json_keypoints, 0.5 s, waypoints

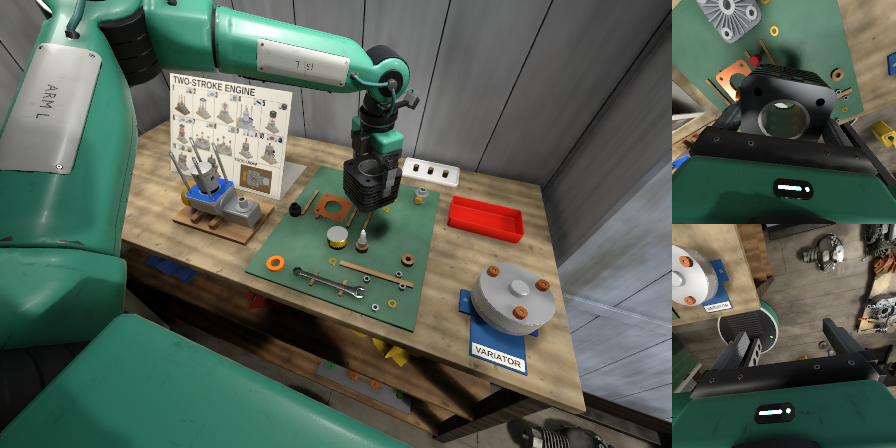R 398 -423 253, 0 0 -100, 0 -100 0, 110. L 608 137 186, 0 0 -100, -64 -77 0, 98. Base. Head 22 46. Camera 131 29 549, 64 26 -73, 37 -93 0
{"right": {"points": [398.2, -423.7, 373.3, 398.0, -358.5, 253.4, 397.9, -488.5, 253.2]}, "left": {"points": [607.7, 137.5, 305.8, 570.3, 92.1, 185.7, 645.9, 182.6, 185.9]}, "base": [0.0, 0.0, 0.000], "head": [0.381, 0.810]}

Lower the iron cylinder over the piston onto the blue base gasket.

{"right": {"points": [397.3, -423.3, 373.6, 397.3, -358.2, 253.6, 397.2, -488.2, 253.5]}, "left": {"points": [585.4, 243.8, 356.4, 581.3, 190.1, 236.3, 590.8, 297.5, 236.4]}, "base": [0.0, -0.1, 0.000], "head": [0.379, 0.810]}
